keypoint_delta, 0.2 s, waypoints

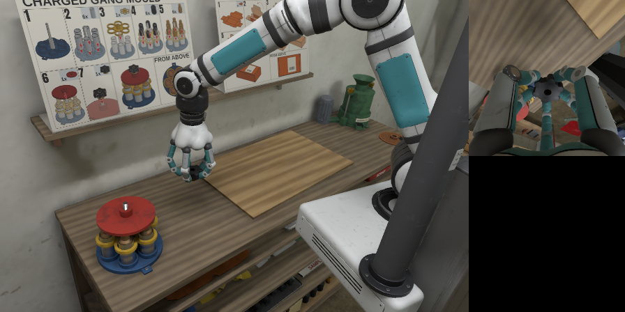R -78 528 785, 0 100 0, 44 0 -90, 46, tips 0 -31 146, 29 -9 145, 17 23 145, -20 26 146, -30 -10 146. Base. Camera 723, 4 52 86, 100 -7 0

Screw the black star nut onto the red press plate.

R454471467494500480500500518t500511496i488502496m491494496r508486494l515505494 B500500500
